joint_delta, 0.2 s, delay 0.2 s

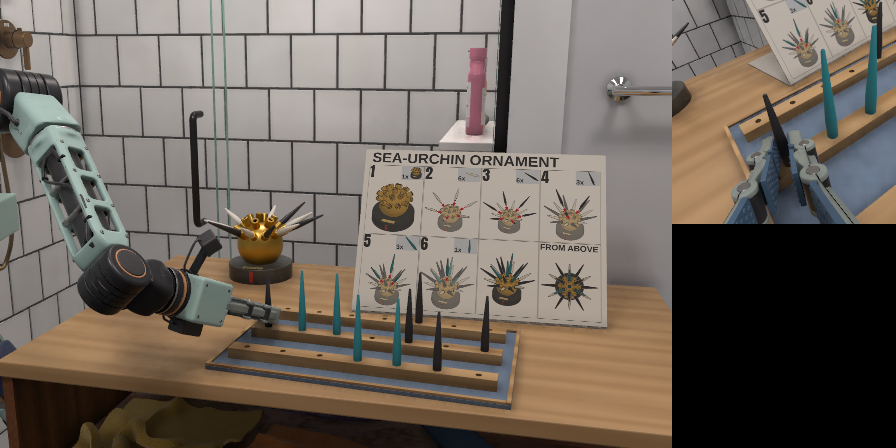R joints 44 74 -8 57 75 83 -132, 630 -290 47, 61 68 -41, 74 -67 1, 11. Torso joints 375. Base. Camera 685 -1342 425, 5 97 -22, 100 -5 0

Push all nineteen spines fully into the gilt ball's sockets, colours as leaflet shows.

R500478501514496503507489 B500500500
